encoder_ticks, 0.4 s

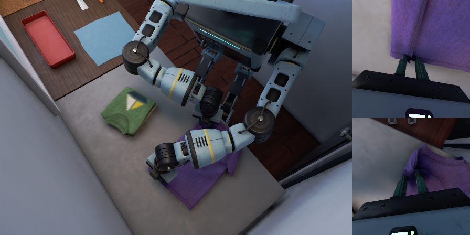R joints 116 -2 -97 97 -96 83 -93, 380 95 797, 0 1 -100, -22 98 1, 24. L joints 117 8 -96 54 88 -72 34, 672 56 801, 15 -10 -98, 22 97 -6, 22. Torso joints 347. Base. Camera 847 218 1827, -37 -21 -90, -54 84 2
3366,2028,940,3156,953,2993,992,24,3375,2145,957,2659,3048,1228,2433,22,347,0,0,2048

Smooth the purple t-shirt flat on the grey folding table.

3399,2031,975,3168,990,3023,995,24,3415,2161,950,2692,3076,1207,2445,22,347,0,0,2048
